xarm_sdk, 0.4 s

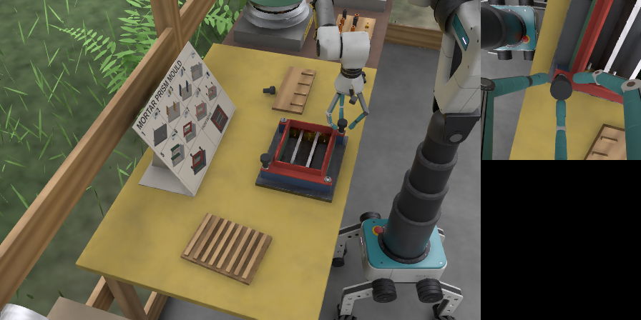R 290 -87 101, 0 -1 -100, 88 -48 0, 40, tips 0 -27 199, 23 13 199, -23 13 199. Base. Camera 536 1020 1166, 5 -67 -74, -100 -3 -4
arm.set_servo_cartesian([290.4, -87.0, 101.0, 179.8, 0.5, 61.1])
arm.set_gripper_position(196)
arm.move_thumb(0.0, -26.7, 198.8)
arm.move_index(22.7, 13.4, 199.2)
arm.move_middle(-23.1, 13.5, 199.4)
base.move(0.0, 0.0, 0.0)

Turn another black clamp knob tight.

arm.set_servo_cartesian([290.6, -87.8, 101.3, 180.3, 0.4, 125.7])
arm.set_gripper_position(197)
arm.move_index(22.5, 13.6, 199.1)
arm.move_middle(-23.2, 13.6, 199.3)
